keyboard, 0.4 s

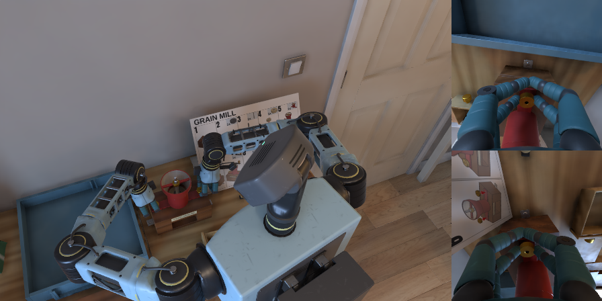R -49 1170 794, -13 99 -4, 24 0 -97, 0, tips 19 -9 126, 19 2 123, -19 18 131, -19 -17 130. L -237 1172 717, 12 99 7, -49 0 87, 0, tips 19 10 127, 19 -3 123, -19 -17 131, -19 18 131. Base. Camera 1274, 1 77 64, 100 -2 0

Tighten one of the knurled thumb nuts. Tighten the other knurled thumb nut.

R> d1 s5 e13 z14 thumb 0 -9 3 index 0 12 6 middle 0 13 8 ring 0 -13 7 L> a1 w4 e13 thumb 0 -10 -5 index 0 13 -8 middle 0 11 -8 ring 0 -12 -8
